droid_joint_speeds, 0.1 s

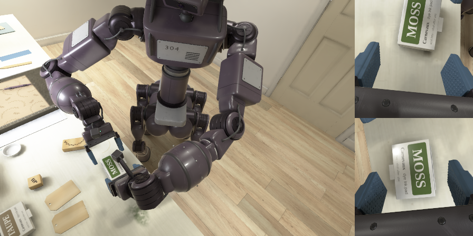R joints 31 56 -12 128 -130 58 8, 611 -226 68, 55 47 -69, 64 -77 -1, 87. L joints 92 13 -46 52 96 -90 88, 693 -153 73, -51 -51 -70, -64 76 -9, 87. Torso joints 121. Camera 976 -47 696, -67 7 -74, -3 99 13

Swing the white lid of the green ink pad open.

[-0.17, 0.00, 0.10, 0.14, -0.14, 0.02, 0.14, 0.07, -0.05, 0.00, -0.01, 0.19, -0.03, 0.04, 0.15, 0.07, 0.000]
